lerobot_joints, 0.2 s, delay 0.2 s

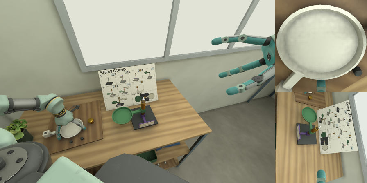R joints 82 35 -38 96 -95 107 -164, 465 -72 1353, -9 84 -54, 95 24 20, 142, tips 0 -82 147, 71 41 147, -71 41 147. L joints 73 95 -113 102 -114 59 -74, 254 575 876, 0 0 -100, 36 -93 0, 142, tips 0 81 147, 71 -41 147, -71 -41 146. Torso joints 476. Base. Head 25 42. Camera 101 37 1519, 67 31 -67, 42 -91 0
{"right_j1.pos": 81.5, "right_j2.pos": 35.1, "right_j3.pos": -38.1, "right_j4.pos": 95.7, "right_j5.pos": -94.6, "right_j6.pos": 106.6, "right_j7.pos": -164.0, "right_grip.pos": 100, "right_thumb_x.pos": 0.0, "right_thumb_y.pos": -81.8, "right_thumb_z.pos": 146.7, "right_index_x.pos": 70.7, "right_index_y.pos": 40.8, "right_index_z.pos": 146.7, "right_middle_x.pos": -70.7, "right_middle_y.pos": 40.8, "right_middle_z.pos": 146.7, "left_j1.pos": 73.2, "left_j2.pos": 94.8, "left_j3.pos": -112.8, "left_j4.pos": 102.5, "left_j5.pos": -114.4, "left_j6.pos": 59.3, "left_j7.pos": -74.2, "left_grip.pos": 100, "left_thumb_x.pos": 0.0, "left_thumb_y.pos": 81.2, "left_thumb_z.pos": 147.0, "left_index_x.pos": 70.9, "left_index_y.pos": -41.1, "left_index_z.pos": 146.6, "left_middle_x.pos": -70.8, "left_middle_y.pos": -40.8, "left_middle_z.pos": 146.5, "t1.pos": 476.3, "forward.pos": 0.0, "left.pos": 0.0, "turn_left.pos": 0.0, "pan.pos": 25.0, "tilt.pos": 41.9}

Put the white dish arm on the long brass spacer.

{"right_j1.pos": 81.5, "right_j2.pos": 35.1, "right_j3.pos": -38.1, "right_j4.pos": 95.7, "right_j5.pos": -94.6, "right_j6.pos": 106.6, "right_j7.pos": -164.0, "right_grip.pos": 100, "right_thumb_x.pos": 0.0, "right_thumb_y.pos": -81.8, "right_thumb_z.pos": 146.7, "right_index_x.pos": 70.7, "right_index_y.pos": 40.8, "right_index_z.pos": 146.8, "right_middle_x.pos": -70.7, "right_middle_y.pos": 40.8, "right_middle_z.pos": 146.8, "left_j1.pos": 73.1, "left_j2.pos": 94.6, "left_j3.pos": -112.8, "left_j4.pos": 102.3, "left_j5.pos": -114.2, "left_j6.pos": 59.3, "left_j7.pos": -75.0, "left_grip.pos": 92, "left_thumb_x.pos": 0.0, "left_thumb_y.pos": 74.4, "left_thumb_z.pos": 147.1, "left_index_x.pos": 63.0, "left_index_y.pos": -36.7, "left_index_z.pos": 146.9, "left_middle_x.pos": -62.5, "left_middle_y.pos": -36.4, "left_middle_z.pos": 146.7, "t1.pos": 476.3, "forward.pos": 0.0, "left.pos": -0.2, "turn_left.pos": 0.0, "pan.pos": 25.2, "tilt.pos": 41.9}
